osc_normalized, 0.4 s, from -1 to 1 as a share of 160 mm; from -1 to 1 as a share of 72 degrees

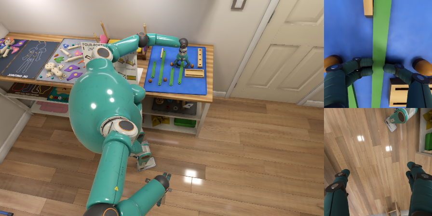R 112 -456 64, 1 1 -100, 64 77 1, 126, tips 0 -75 146, 12 74 147, -12 74 147. L 587 344 3, 0 -1 -100, 86 -52 1, 18, tips 0 18 129, 12 -17 129, -12 -17 130. Base. Camera 128 -541 1024, 14 49 -86, 93 -36 -5

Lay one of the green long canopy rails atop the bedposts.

[0.000, 0.000, 0.000, 0.000, 0.000, 0.000, -1.00, 0.000, 0.000, 0.000, 0.000, 0.000, 0.000, 0.000, 0.000, 0.000, -0.017, 0.012, 0.122, 0.000, 0.000, 0.007, 0.95, 0.000, 0.000, 0.000, 0.000, 0.000, 0.000, 0.000, 0.000, 0.000, 0.000, 0.000, 0.000]
